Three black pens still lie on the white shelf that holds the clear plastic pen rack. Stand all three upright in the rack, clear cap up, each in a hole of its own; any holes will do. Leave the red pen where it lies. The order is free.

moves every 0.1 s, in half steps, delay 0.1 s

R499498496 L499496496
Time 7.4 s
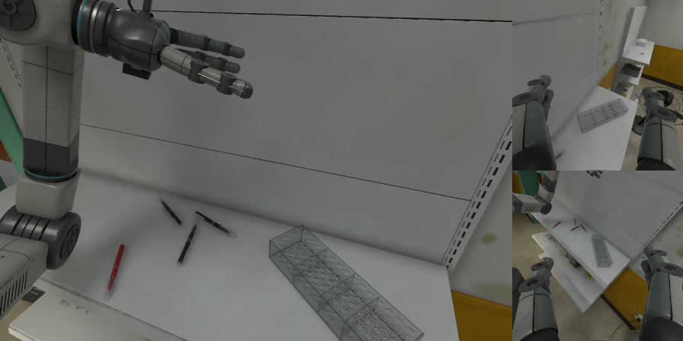C532 R548541230476535590588468536126t500425646i512574647m488574647e546587110 L495526347594533511512500401126t500575645i512426647m488426647e408594341

hold
hold
L497498497
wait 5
L497494497499498501500t500499500i500501500m500501500
L493486501494492508500t500494500i500506500m500506500
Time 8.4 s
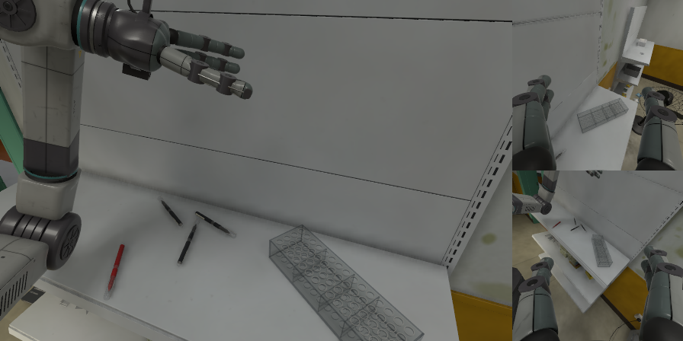C532 R548541230476535590588468536126t500425646i512574647m488574647e546587110 L495526347594533511512500401126t500575645i512426647m488426647e408594341

L486478505489484518500t500488500i500512500m500512500
R497496497 L478478509482476528500t500488500i500512500m500512500
L473484514476468530500t500490500i500511500m500511500
L468496521475462532500t500493500i500511500m500511500
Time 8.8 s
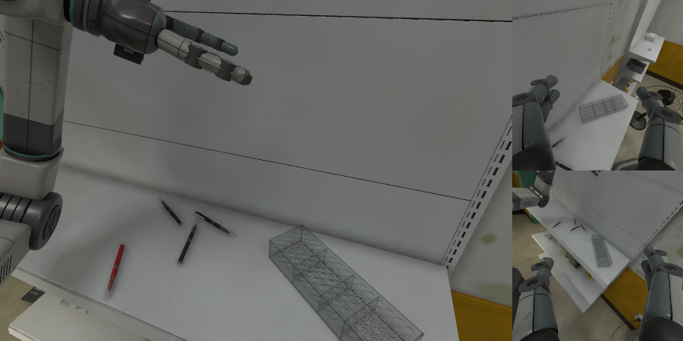C532 R548540230476535590588468536126t500425646i512574647m488574647e546587110 L493524348588545518523494403110t500565646i512437647m488437647e400580343

L465512524478460532500t500495500i500511500m500511500
L465532524479460530500t500495500i500511500m500511500
L465550524479458527500t500494500i500511498m500511498
L462572527482456528500t500493499i500511493m500511493
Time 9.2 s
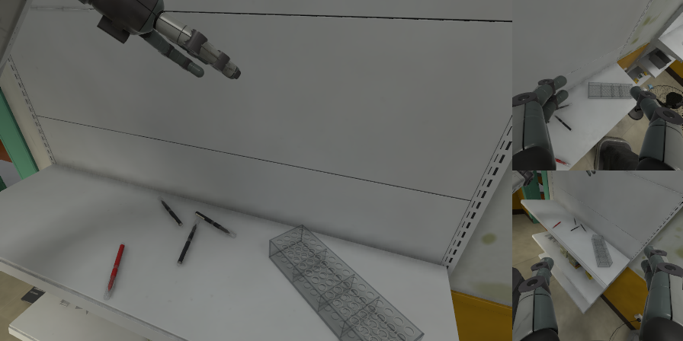C532 R548540230476535590588468536126t500425646i512574647m488574647e546587110 L486527354568567530551487415090t500557646i512449647m488449647e383556337

L461586528483456526500t500492499i500512488m500512488e503512503
L467582523489462521500t500491498i500513486m500513486e490514498
L470574517492470515500t500491495i500511490m500511490e465488480
L470570514494474514500t500491492i500511495m500511495e453470470
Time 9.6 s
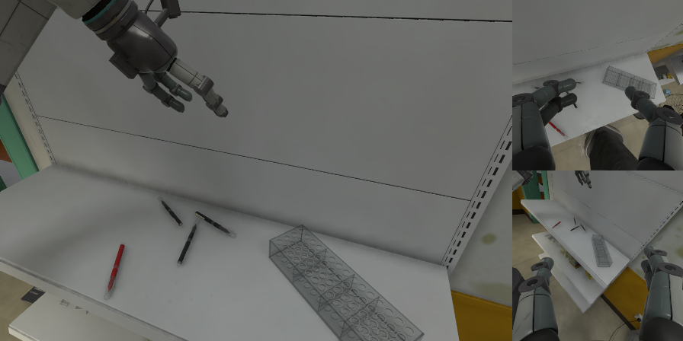C532 R548541231476535590588468536126t500425646i512574647m488574647e546587110 L479544360544581538576489436065t500548645i512465636m488465636e382557336

L470582514494474514500t500490488i500510498m500510498
L472598517495472513500t500488488i500506499m500506499
L474606522495472510500t500490492i500506500m500506500
L474610522495474510500t500492496i500503500m500503500
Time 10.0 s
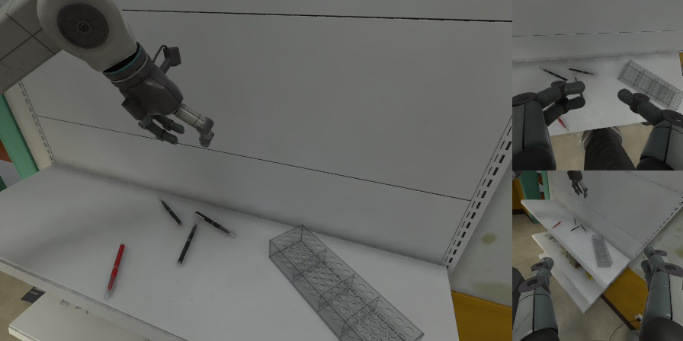C532 R548540230476535591588468536126t500425646i512574647m488574647e546587110 L472561364528586542588494453040t500534633i512477631m488477631e372551329

L474608519497476508500t500494499
L475608517498476507500t500495500
L477606516497478506500
L480608516498480504500t500495499i500503499m500503499e503502503
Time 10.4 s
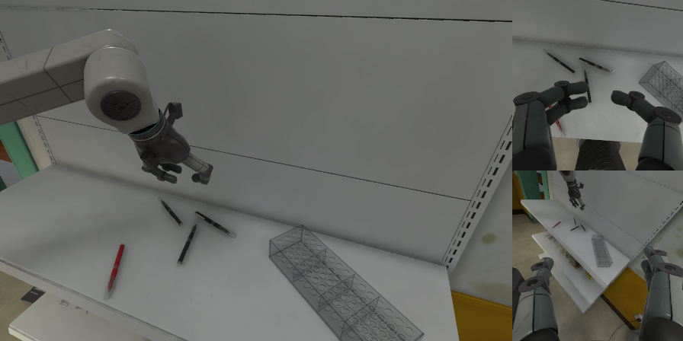C532 R548540230476535590588468536126t500425646i512574647m488574647e546587110 L467585369515589544595499470029t500526629i512480631m488480631e367548325

L480606516500482503500t500496500i500501500m500501500
L482606516500482503500t500497499i500503499m500503499
L484592512499486501500t500499500i500499500m500499500
L490564507500490500500
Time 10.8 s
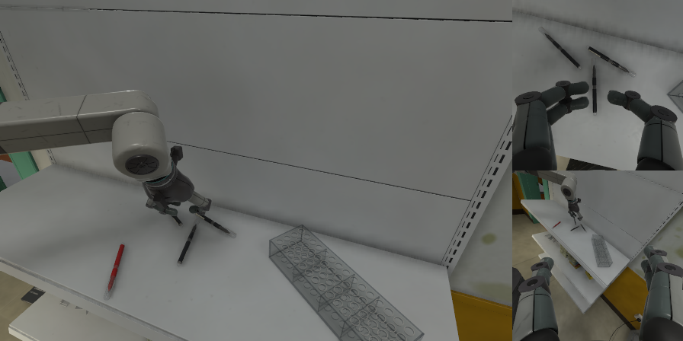C532 R548540230476535590588468536126t500425646i512574647m488574647e546587110 L463609374506589544599501484023t500521629i512481630m488481630e368548326

L494534503t500500501
hold
L497496497
hold
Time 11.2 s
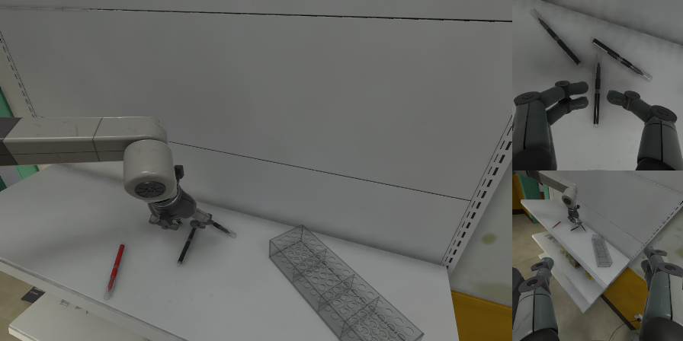C532 R548540230476535590588468536126t500425646i512574647m488574647e546587110 L461618375504589544599501488023t500521629i512480630m488480630e369548327

L499498499497500500500
L500508508484500501500
L501520518470500503500
L502528523462500503500
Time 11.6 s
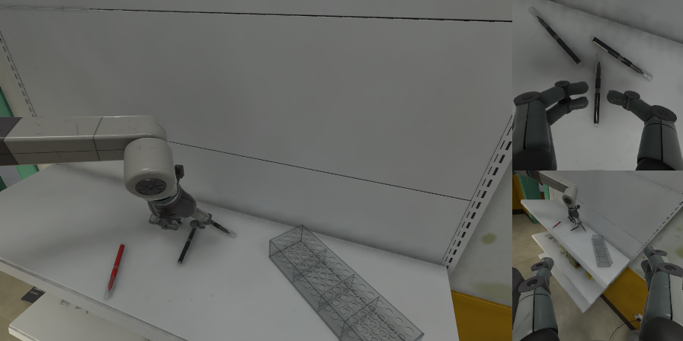C532 R548540230476535590588468536126t500425646i512574647m488574647e546587110 L461619376504591540599501488023t500521630i512480630m488480630e370549327

L502534520456500503500
L501536513459500503500
L500534506465500503500
L497528500476500500500
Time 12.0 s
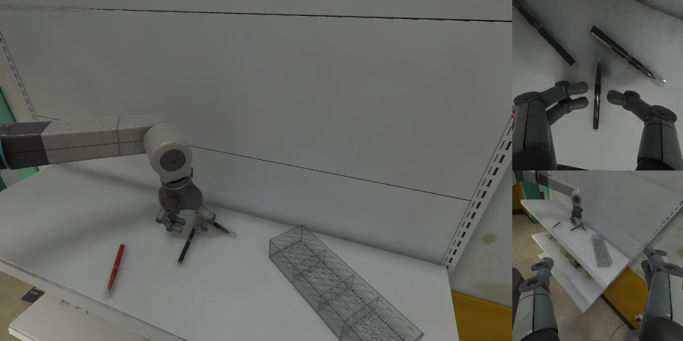C532 R548540231476535590588468536126t500425646i512574647m488574647e546587110 L462626379502599512599500488023t500521630i512480630m488480630e376556333

L497520497489500500500
L497516497496500501500
L500514497t500497500i500502500m500502500
L499510499500500500500t500494500i500505500m500505500
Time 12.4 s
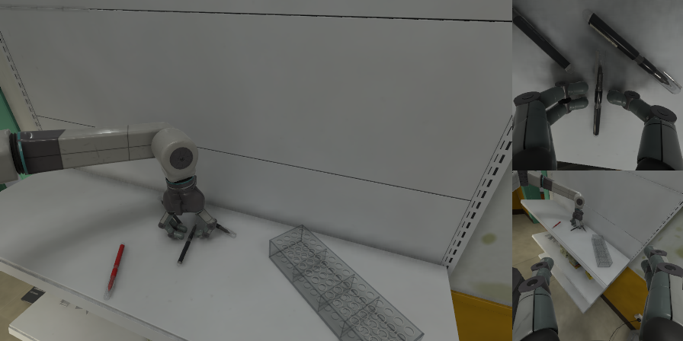C532 R548540230476535590588468536126t500425646i512574647m488574647e546587110 L462632379501600500599499488023t500521630i512480630m488480630e379559335

Lt500495500
Li500504501m500504501
Lt500498501i500504501m500504501
Lt500498501i500504501m500504501
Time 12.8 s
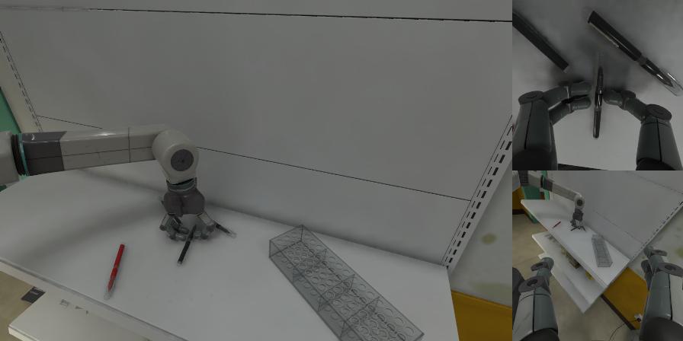C532 R548540230476535590588468536126t500425646i512574647m488574647e546587110 L462633380501600500599499488014t500516629i512485630m488485630e379559335

Lt500497500i500504500m500504500
Lt500497500i500505500m500505500
Lt500499500m500505500
Li500501500m500501500
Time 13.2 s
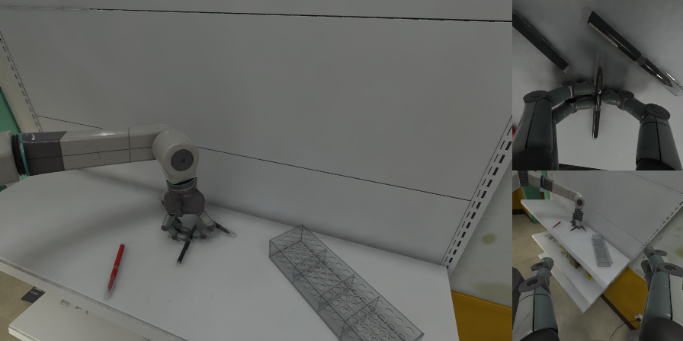C532 R548540230476535590588468536126t500425646i512574647m488574647e546587110 L462633380501600500599499488008t500514629i512488630m488489630e379559335

Lt500496497i500503498m500502498
Lt500492495i500505497m500505497
Lt500491495i500506497m500506497
L500494497t500491495i500507497m500507497
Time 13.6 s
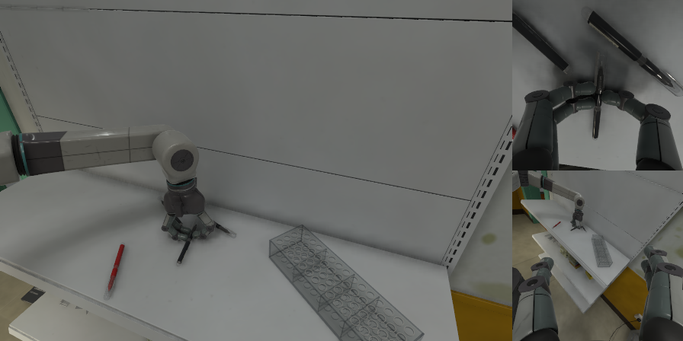C532 R548540230476535590588468536126t500425646i512574647m488574647e546587110 L462633380501600500599499488006t500513628i512490629m488490629e379559335

L500484497t500492496
L499472499t500492496
L497464497t500491496m500507497
L497454494510500499500
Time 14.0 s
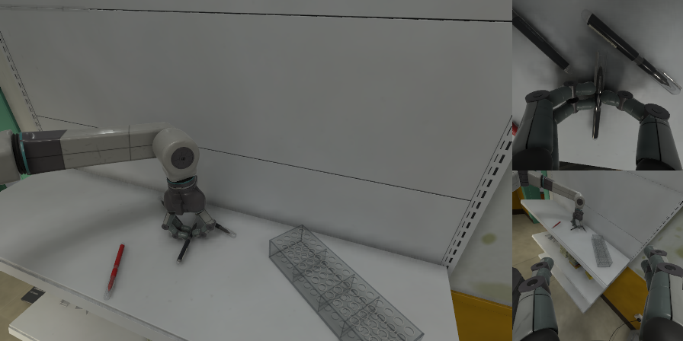C532 R548540231476535590588468536126t500425646i512574647m488574647e546587110 L462631380501600500599499488005t500512628i512490629m488490630e379559335

L499446496520500498500e481488488
L499436496530500497500
L499436499533500497500
L499458499524500500500
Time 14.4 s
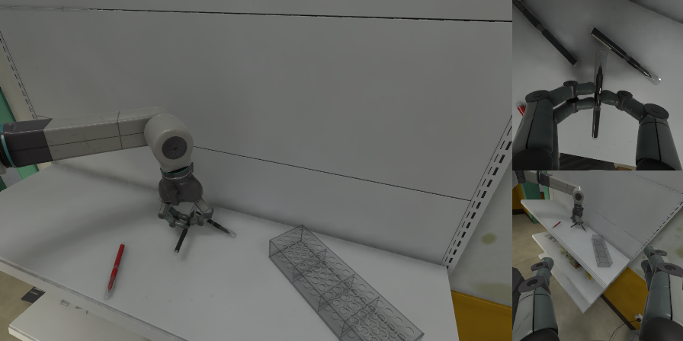C532 R548540230476535590588468536126t500425646i512574647m488574647e546587110 L462620380502599512599499488005t500512629i512490630m488490630e375556333

L500482497
hold
hold
hold
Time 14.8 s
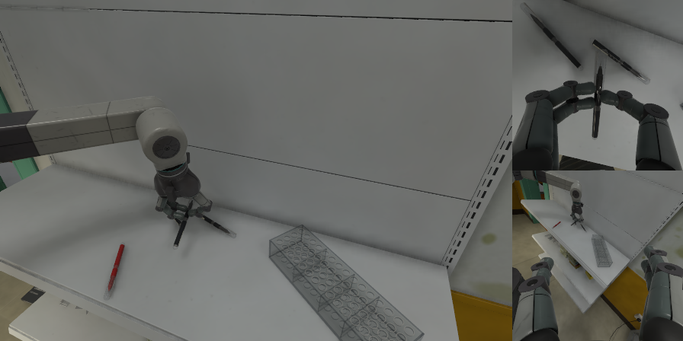C532 R548540230476535590588468536126t500425646i512574647m488574647e546587110 L462616380502597523599500488005t500512629i512490630m488490630e373554331

hold
L497494494
L496492493i500508497m500508496
hold
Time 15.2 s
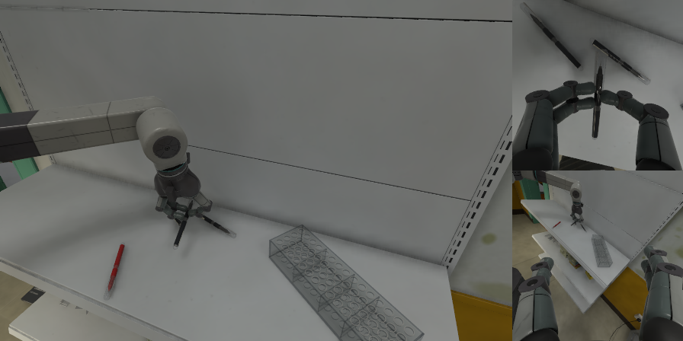C532 R548540230476535590588468536126t500425646i512574647m488574647e546587110 L462615380502597523599500488005t500512629i512490630m488490630e373553331

hold
hold
hold
L523488495503512492500
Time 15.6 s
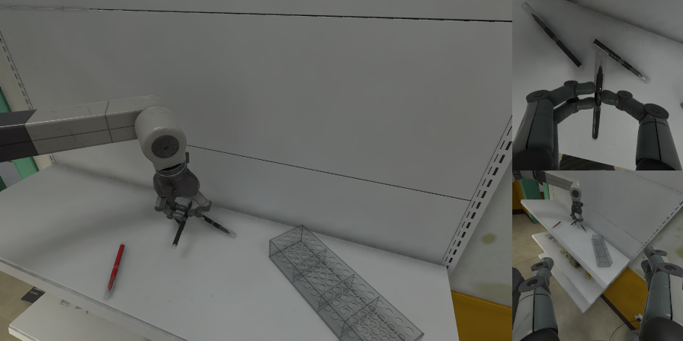C532 R548540230476535590588468536126t500425646i512574647m488574647e546587110 L461615380502597523599500488005t500512629i512490631m488490630e373553331

L551478494505526485500
L578470488508538476500
L596466483512546472500
L603462476515548469500
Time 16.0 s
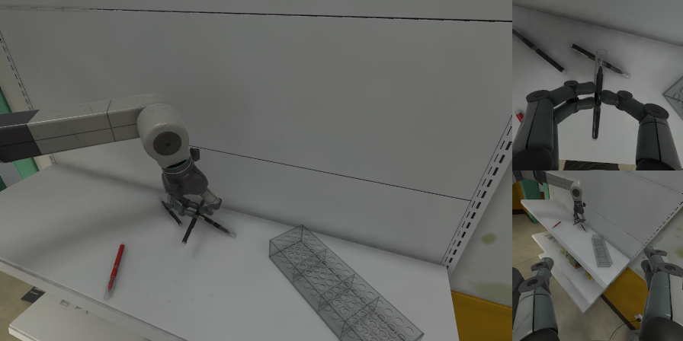C532 R548540230476535590588468536126t500425646i512574647m488574647e546587110 L471612379515596524596491472005t500512629i512490631m488490630e374555332

L606458470518548467500
L606456465520548465500
L604456459520546465500
L602458452521544464500
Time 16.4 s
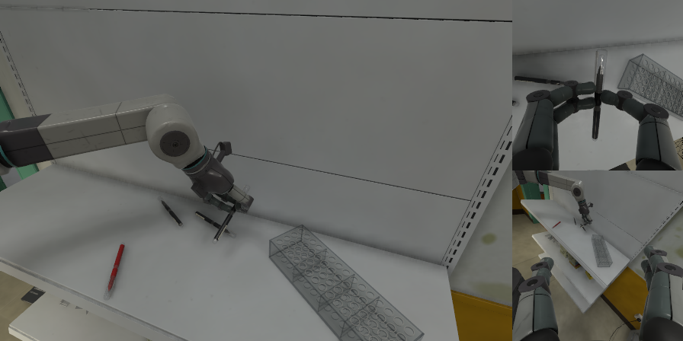C532 R548540230476535590588468536126t500425646i512574647m488574647e546587110 L494604374544586525577478440005t500512629i512490631m488490630e377559334

L600460446524542461500
L597460440526540460500
L593462433526538460500
L588468427527536459500i500508495
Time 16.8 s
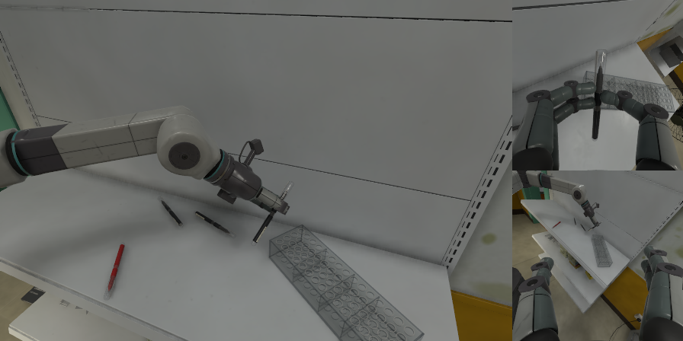C532 R548540230476535590588468536126t500425646i512574647m488574647e546587110 L516596363571567520548473417005t500512629i512490631m488490630e381562337

L582474421527534456500
L574480418529532454500
L564488419526528457500
L542494439517518468500
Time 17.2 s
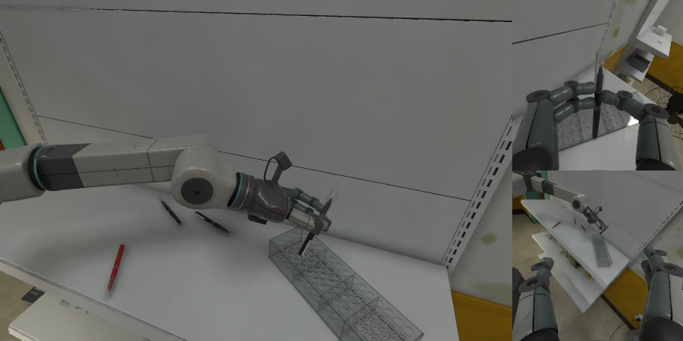C532 R548540230476535590588468536126t500425646i512574647m488574647e546587110 L534590348591540510519481404005t500512629i512490630m488490630e386567339

L520500463509510481500
L507500478506506489500
L506500480505504490500
L506500480505504490500
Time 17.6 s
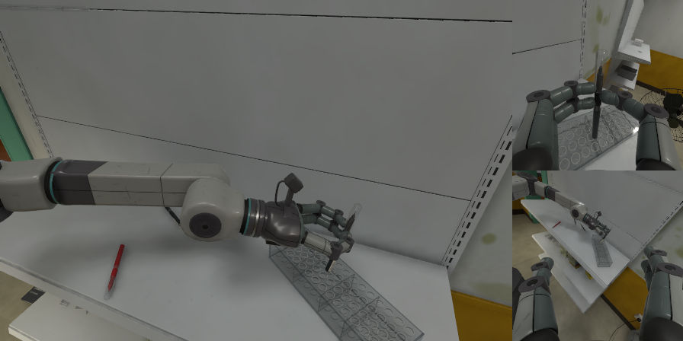C532 R548540230476535590588468536126t500425646i512574647m488574647e546587110 L540590338597523504507488401005t500512629i512490630m488490630e389569340

L506502480505504490500
L508502482505504490500
L508500479505504490500
L508500476506504492500
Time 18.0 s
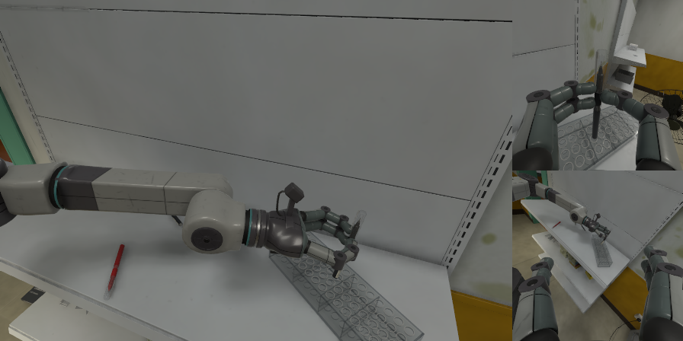C532 R548540230476535590588468536126t500425646i512574647m488574647e546587110 L542590335599516501503491400005t500512629i512490630m488490630e391571341

L507500478506504492500
L506500480505504490500e514516503
L509504475505504490500
L508508473505504490500
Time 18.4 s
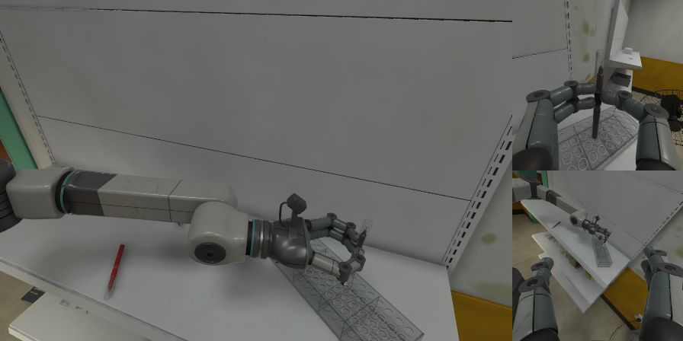C532 R548540230476535590588468536126t500425646i512574647m488574647e546587110 L544591331600510498499494400005t500512629i512490630m488490630e393573341

L507506475505502487500e510532499
L502508476506502486500e500580492
L501508480506502489500e499578490
Le496564490
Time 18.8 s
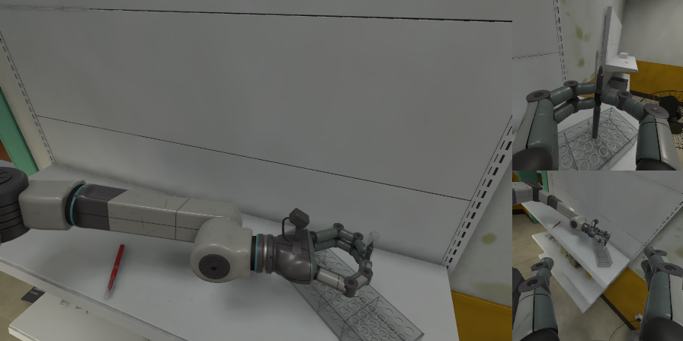C532 R548540230476535590588468536126t500425646i512574647m488574647e546587110 L546592326600503495495498400005t500512629i512490630m488490630e395578342

hold
hold
hold
hold
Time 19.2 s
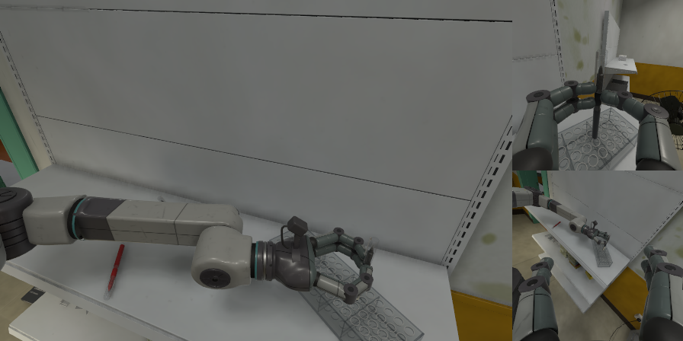C532 R548540230476535590588468536126t500425646i512574647m488574647e546587110 L546593326600500495495500400005t500512629i512490630m488490630e394586340

L497498494496500498500
L495502494494500497500
L495504494
L497504494
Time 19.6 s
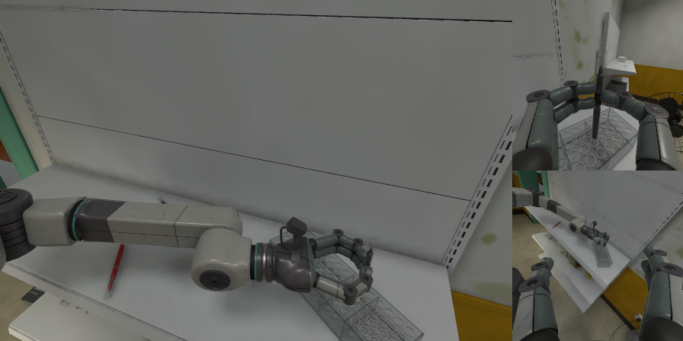C532 R548540230476535590588468536126t500425646i512574647m488574647e546587110 L545594326600499495495497400005t500512629i512490630m488490630e394586340

L499508496
L497514497
L497516497
L497520497
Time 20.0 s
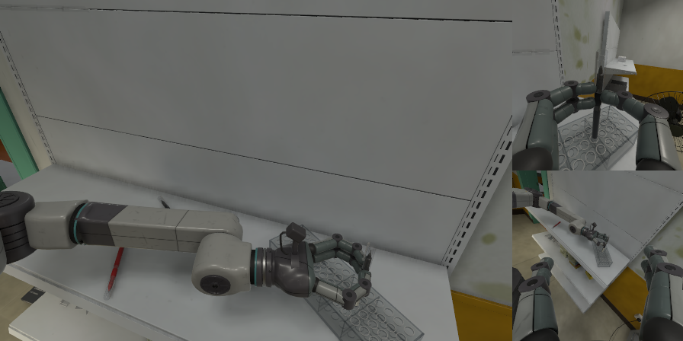C532 R548540230476535590588468536126t500425646i512574647m488574647e546587110 L546596325600499495495497400005t500512629i512490630m488490630e394588340

L499524496
L499528496
L497528497
L497524497
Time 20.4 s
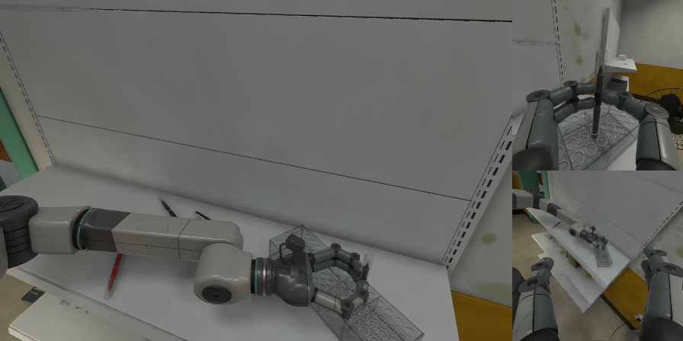C532 R548540230476535590588468536126t500425646i512574647m488574647e546587110 L546602325600499495495497400005t500512629i512490630m488490630e395590340

L497520497
L497516497
L497514497
L499510496
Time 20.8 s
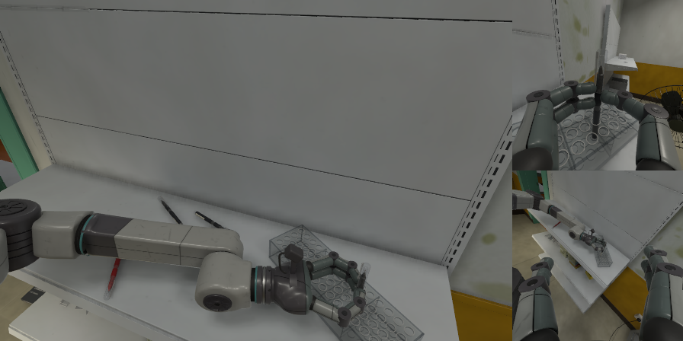C532 R548540230476535590588468536126t500425646i512574647m488574647e546587110 L546607325600499495495497400005t500512629i512490630m488490630e395591339

L499504496
hold
hold
Lt500496498i500504498m500504498
Lt500500501i500501500m500501500
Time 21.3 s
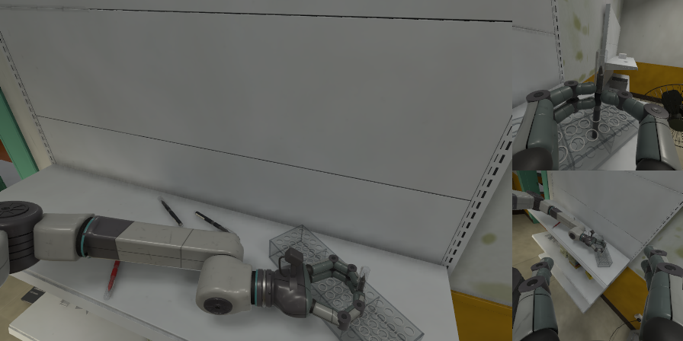C532 R548540230476535590588468536126t500425646i512574647m488574647e546587110 L546609325600499495495497400005t500512629i512490630m488490630e395592339

Lt500501500i500499500m500499500
Lt500501500i500498500m500498500
Lt500502499i500498500m500498500
Lt500503499i500497500m500497500
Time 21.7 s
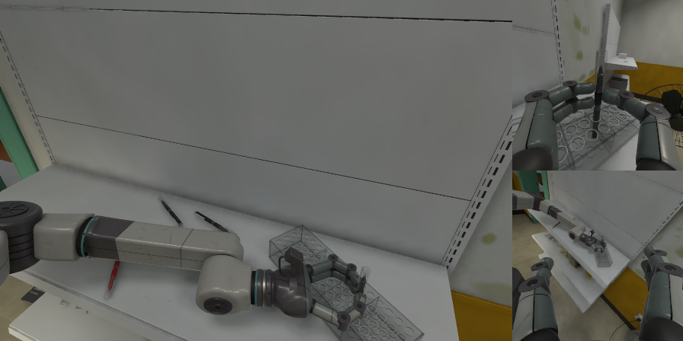C532 R548540230476535590588468536126t500425646i512574647m488574647e546587110 L546609325600499495495497400009t500514630i512488631m488488631e395592339

Lt500509501i500492500m500492500
Lt500506500
hold
hold
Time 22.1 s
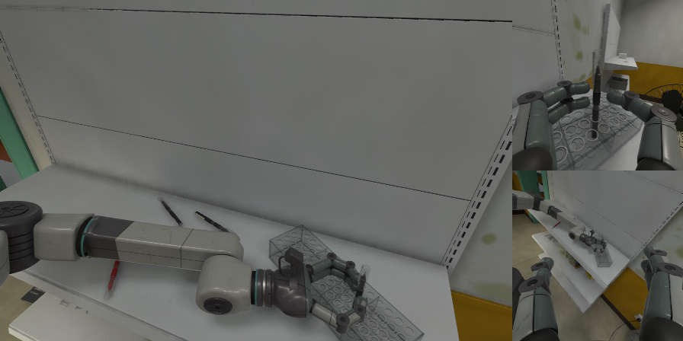C532 R548540230476535590588468536126t500425646i512574647m488574647e546587110 L546609325600499495495497400022t500521630i512482631m488482631e395592339

hold
hold
hold
hold
L467492500
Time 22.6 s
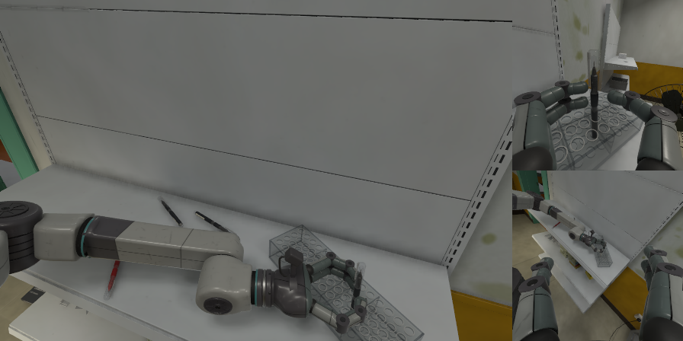C532 R548540230476535590588468536126t500425646i512574647m488574647e546587110 L546609325600499495495497400024t500521630i512480631m488480631e395592339

L441488500501500501500
L445488499512498508500
L462494500525496512500
L469500507536496521500
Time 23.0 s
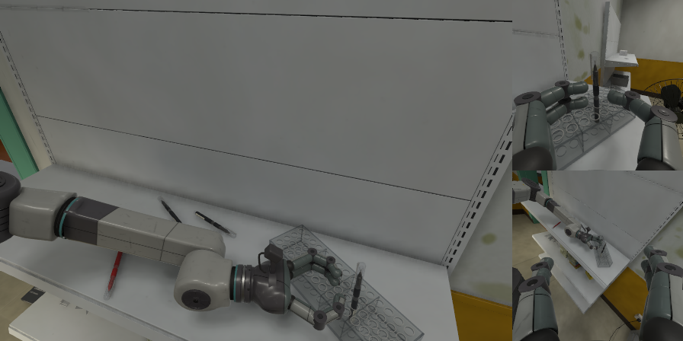C532 R548540230476535590588468536126t500425646i512574647m488574647e546587110 L537607326600503497496503400024t500521630i512480631m488480631e390577340

L464504517544494530500
L462504527547494533500
L460506537547494536500
L459508546542494537500
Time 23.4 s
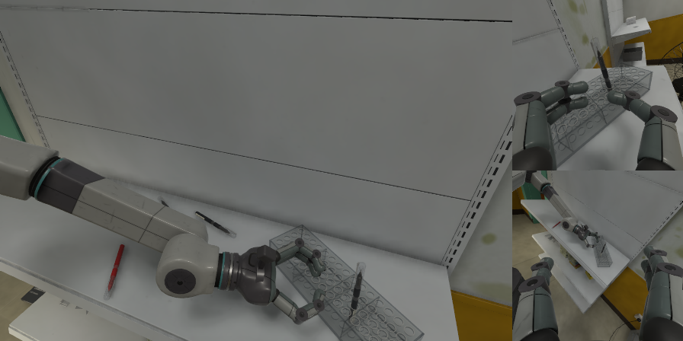C532 R548540230476535590588468536126t500425646i512574647m488574647e546587110 L530609331597524504496533406024t500521630i512480631m488480631e392550339

L455510555541494541500
L451510562538494544500
L446510569535496547500
L440510574531496548500
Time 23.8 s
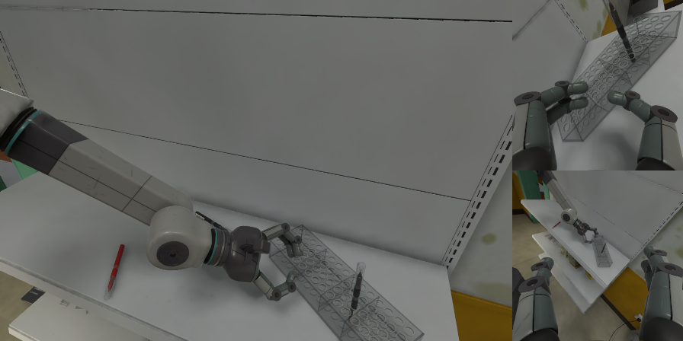C532 R548540230476535590588468536126t500425646i512574647m488574647e546587110 L520613343586548518486556418024t500521630i512480631m488480631e398524329

L433508581528494551500
L425506583523494552500
L420506582521494552500
L415506579516496553500e482504498
